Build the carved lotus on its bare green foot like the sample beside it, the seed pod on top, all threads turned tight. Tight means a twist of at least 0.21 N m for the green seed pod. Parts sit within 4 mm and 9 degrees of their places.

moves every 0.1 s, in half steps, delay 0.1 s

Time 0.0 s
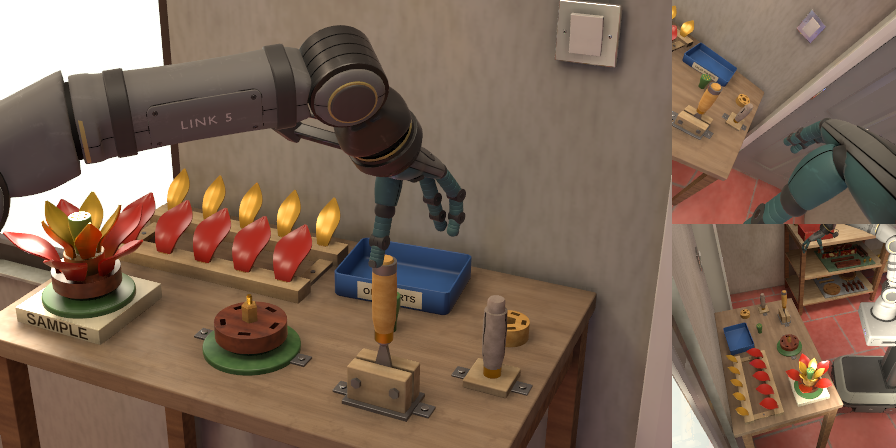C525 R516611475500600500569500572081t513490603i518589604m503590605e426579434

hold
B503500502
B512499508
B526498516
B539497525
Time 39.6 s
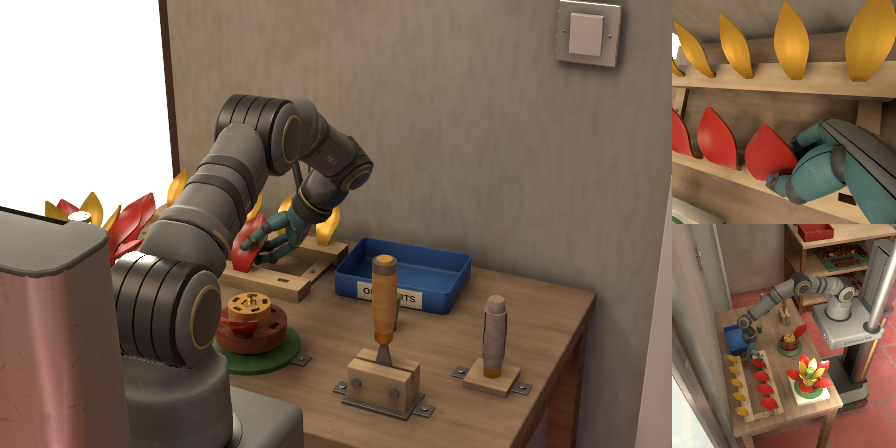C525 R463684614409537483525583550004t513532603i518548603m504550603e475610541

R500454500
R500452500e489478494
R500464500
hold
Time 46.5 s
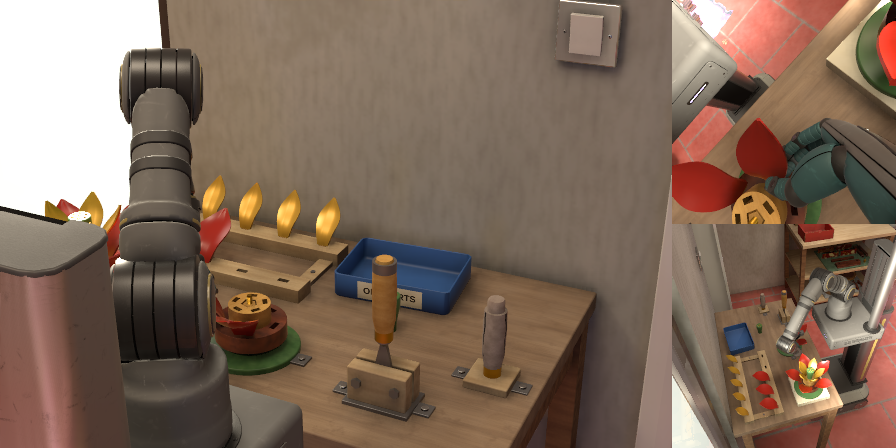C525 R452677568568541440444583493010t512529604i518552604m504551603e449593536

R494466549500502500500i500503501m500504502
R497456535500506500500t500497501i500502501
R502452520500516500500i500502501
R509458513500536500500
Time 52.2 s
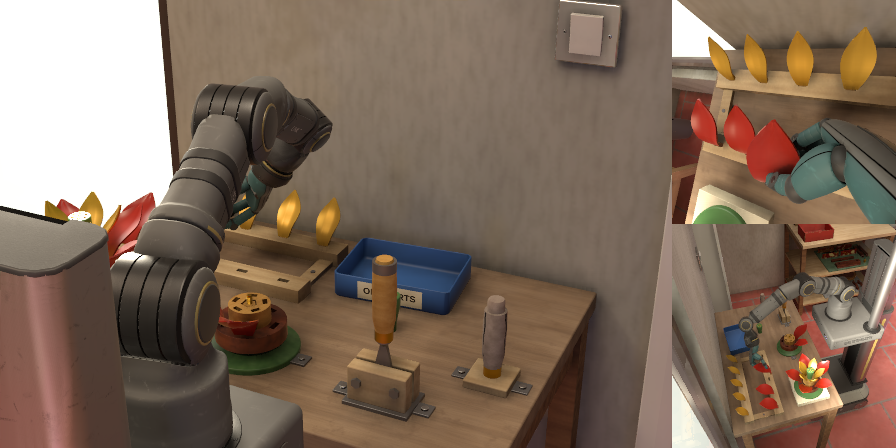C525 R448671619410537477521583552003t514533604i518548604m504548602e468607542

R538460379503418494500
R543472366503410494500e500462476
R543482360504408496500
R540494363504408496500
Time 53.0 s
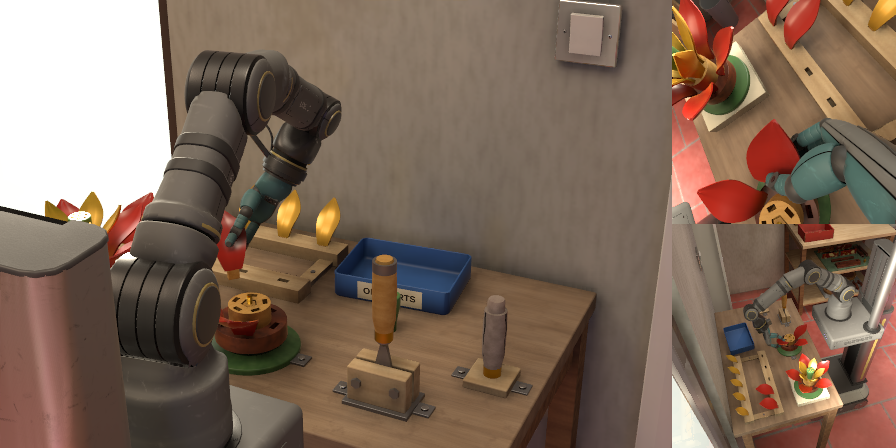C525 R461666581458544421478580556003t514533604i518548604m504548602e469595534

R505544479
R502534490500494500500
hold
R501508499
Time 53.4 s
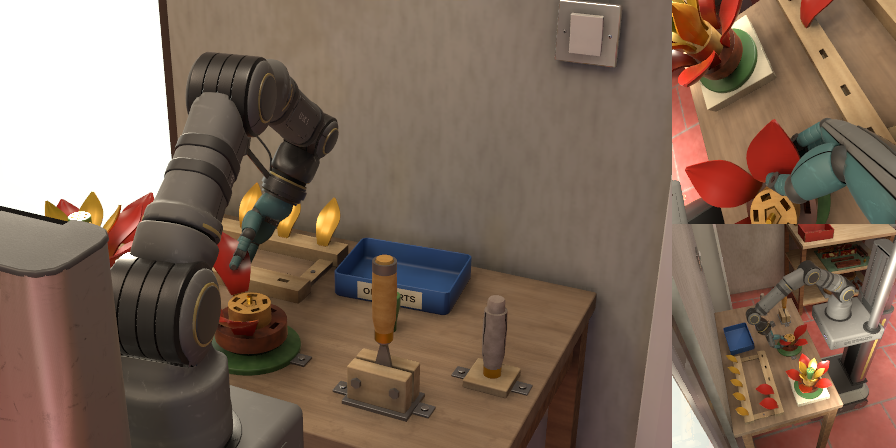C525 R462672577465544417473580554003t514533604i518548604m504548602e469595535

hold
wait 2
R500500500501500501500
R501502501504498502500
R501504501
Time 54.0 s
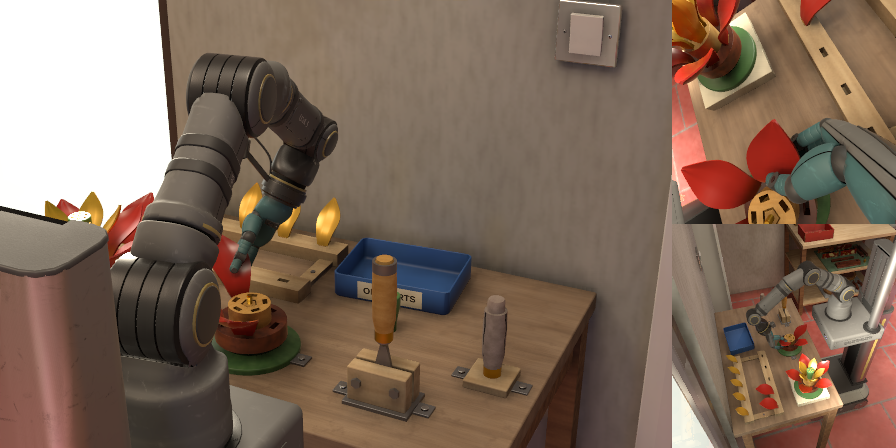C525 R462673577465544417473580554003t514533604i518548604m504548602e469595535

R503506500
R501510499
R501512499
hold
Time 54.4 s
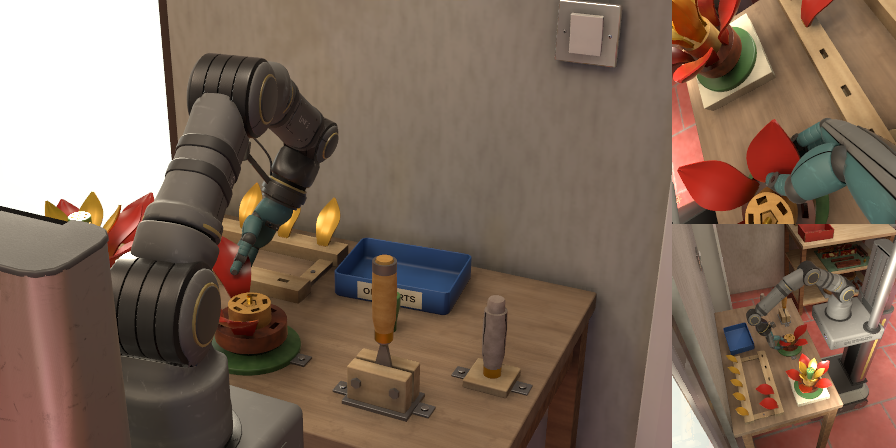C525 R462674577466545418472579555003t514533604i518548604m504548602e469596535

hold
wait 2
R501500499
R501504499
R501508499
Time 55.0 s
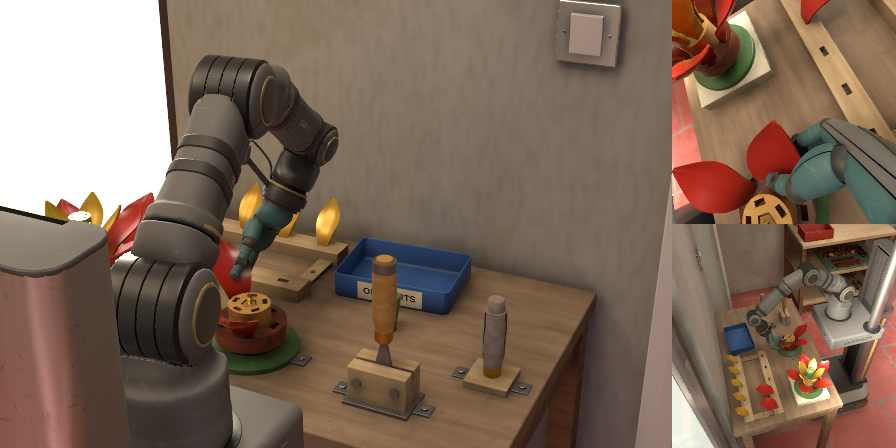C525 R462675577466545418472579555003t514533604i518548604m504548602e469596535

R501512499501500501500
R500514500
R500512500
hold
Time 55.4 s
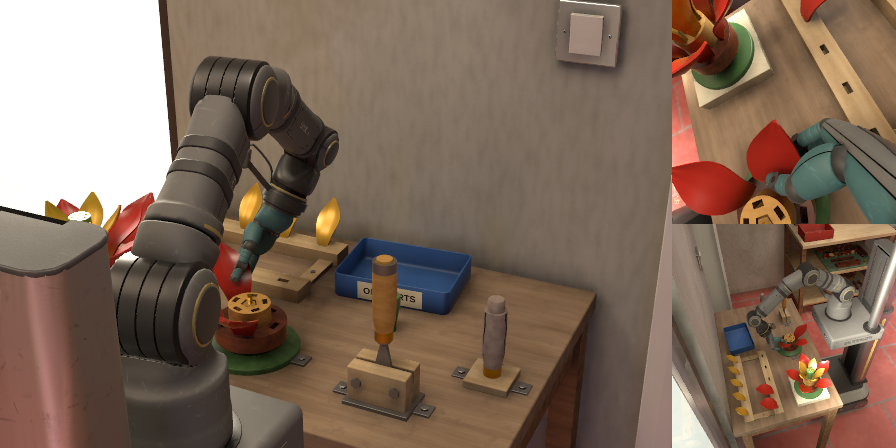C525 R462677577466545418472579555003t514533604i518548604m504548602e470597536

hold
R501500499
hold
hold
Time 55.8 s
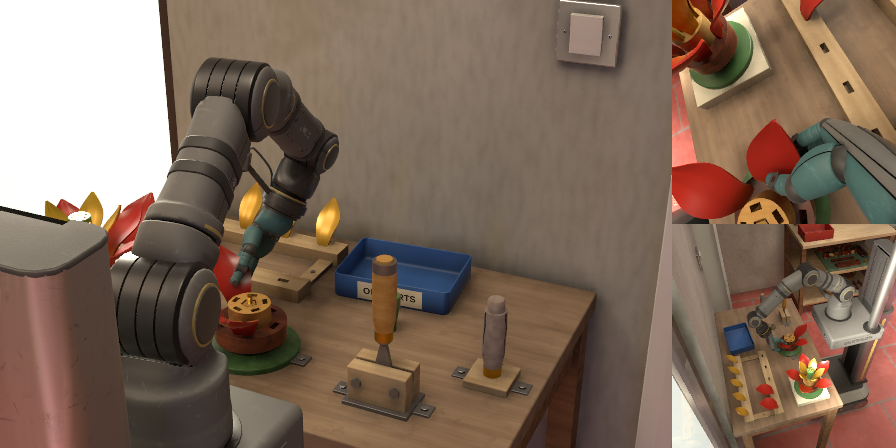C525 R462678577466546418472578555003t514533604i518548604m503548602e470597536

Rt500505498i500497499m500499499
Rt500501500i500499500m500499500
Rt500499500i500501500m500501500
R503498500t500498500i500502500m500502500
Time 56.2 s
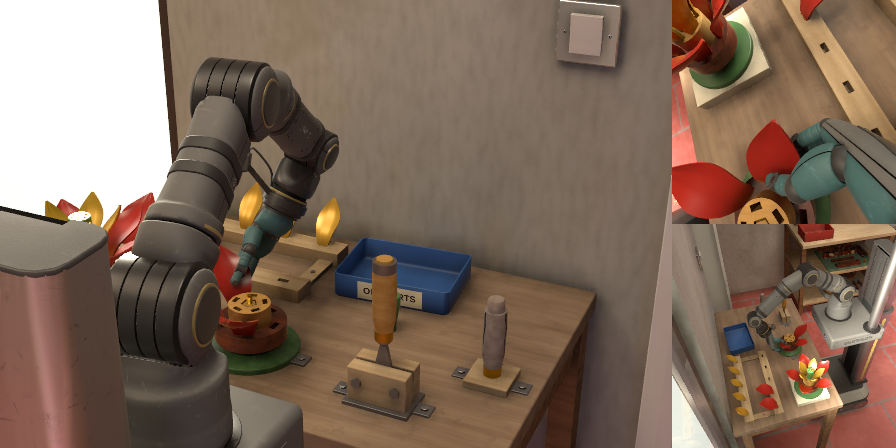C525 R462678577466546418472578555004t514532604i519549604m503548602e470597536

Rt500498500i500502500m500503500
R506498503t500497500i500503500m500503500
R514496509
R525492518m500499500
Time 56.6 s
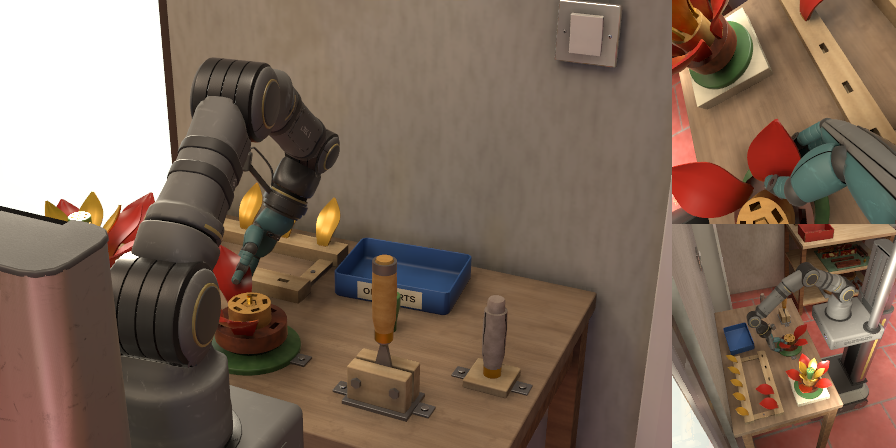C525 R462678577466546418472578555009t514529604i519552604m503551602e470597536

R537488529t500496500i500501500m500501501
R545484535i500501500m500502501
R545478535t499496501i499502501m500504502
R542470532
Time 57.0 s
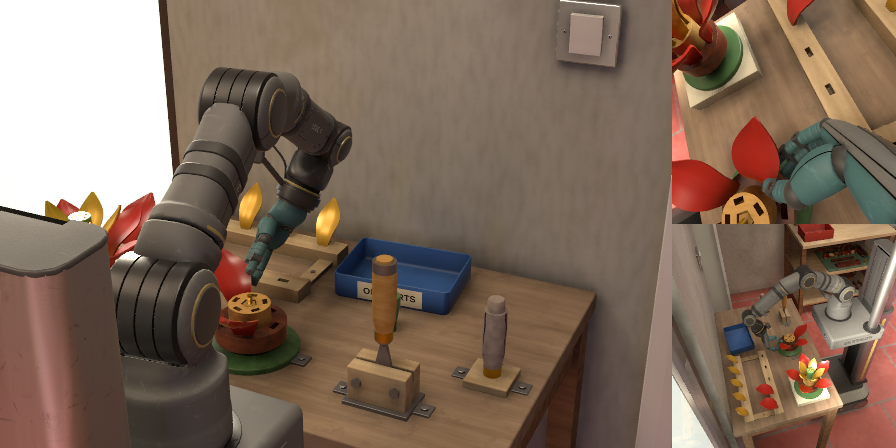C525 R467676582466546418472578555014t514526604i519553604m503552603e472601538

R533454524
R526442517499506501500t500499500i500501500m500502501
R526434514496524501500
R535436514494546503500
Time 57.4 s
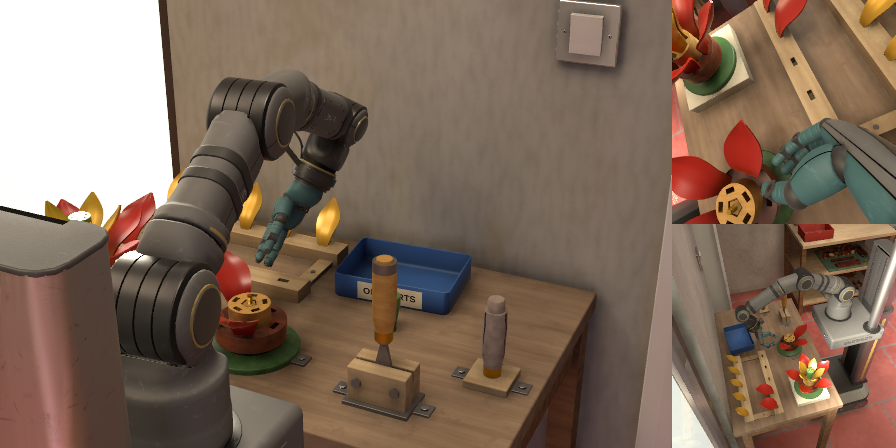C525 R472669586464545418472578556019t513524605i518555605m503555605e474604539

R547448519491566502500
R557462521490578504500
R557478521488580505500
R553488519490576507500
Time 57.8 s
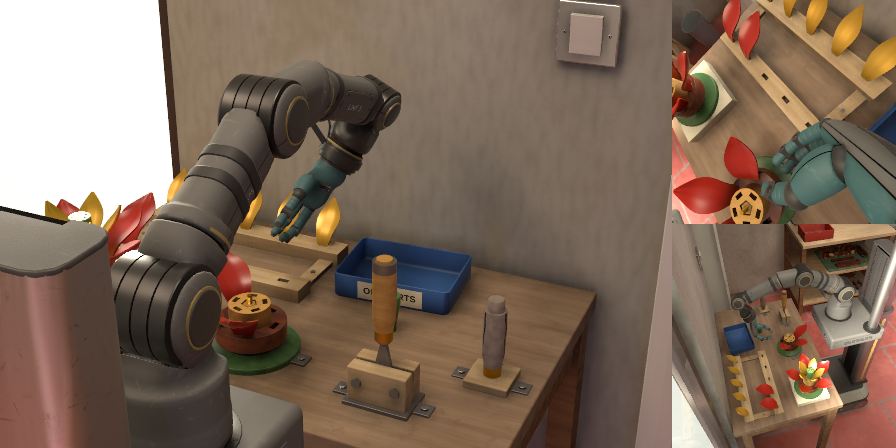C525 R478662589439542433491581558020t513523605i518556605m503556605e478602536

R545494516491560505500
R536496513496546504500
R524498508
R513500505499514501500
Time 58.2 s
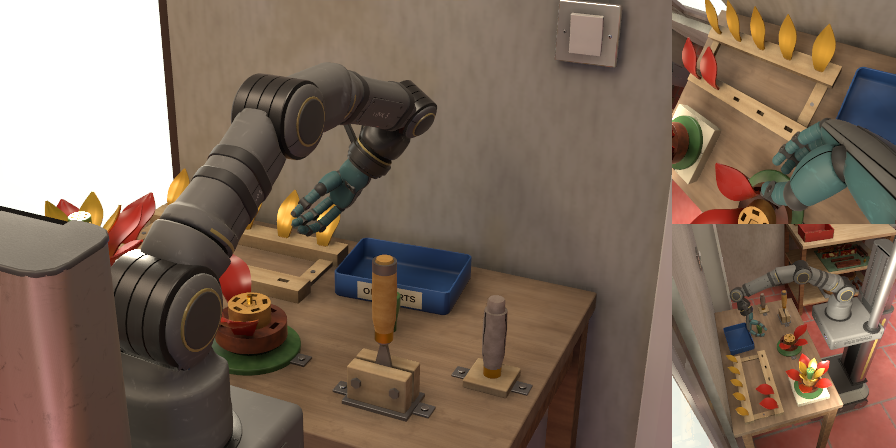C525 R484660592419537454507583555020t513523605i518556605m503556605e482601534

R504500502
hold
hold
hold
B500507500
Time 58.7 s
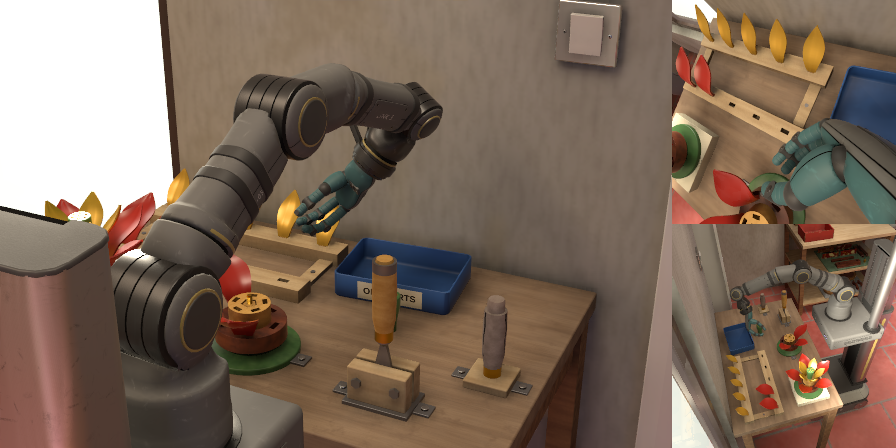C525 R485660593417536457509583554020t513523605i518556605m503556605e483601533

B500519500
B501533501
B501545501
B501556501
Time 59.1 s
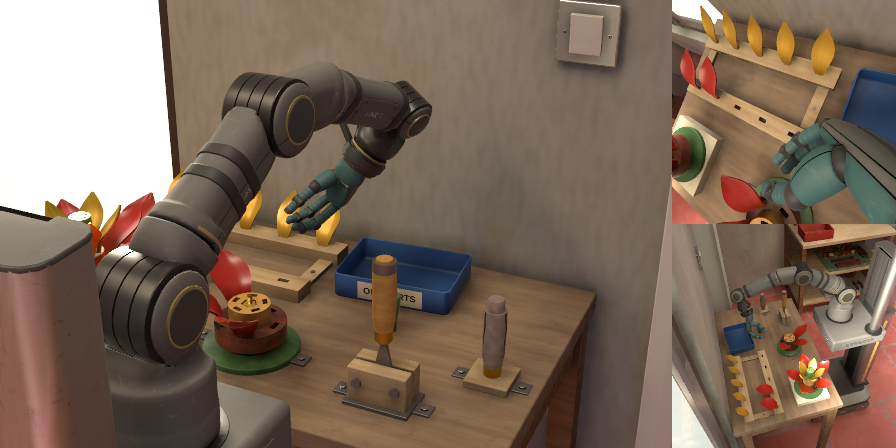C525 R480660596417536457508583555020t513523605i518556605m503556605e477601536

B501563501
B501566501
B501566501
B501563501
